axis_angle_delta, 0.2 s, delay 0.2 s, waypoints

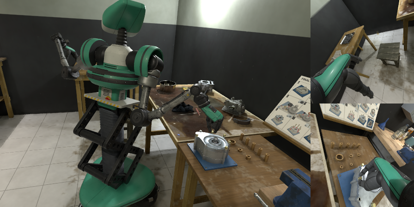R 32 -604 106, 7 -3 -100, -8 -100 3, 3, tips 10 33 124, 16 57 127, 7 45 63, -10 43 56, -22 41 51. L 241 677 226, 0 0 -100, -100 0 0, 96, tips 15 12 123, 21 -106 124, 4 -106 125, -13 -107 122, -28 -104 102. Base. Camera -838 -746 581, 81 44 -39, 50 -86 6

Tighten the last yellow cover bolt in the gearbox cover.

right position: -0.2 -0.1 0.0; rotation: -0.07 0.02 1.00 24.0; gripper: 0.2; thumb: 0.0 0.1 0.0; index: 0.0 0.1 0.0; middle: 0.0 0.0 0.1; ring: 0.0 -0.1 0.0; little: 0.1 0.0 0.1
left position: 0.0 0.0 0.1; rotation: 0.41 0.86 -0.29 0.3
base: 0.0 0.0 0.0
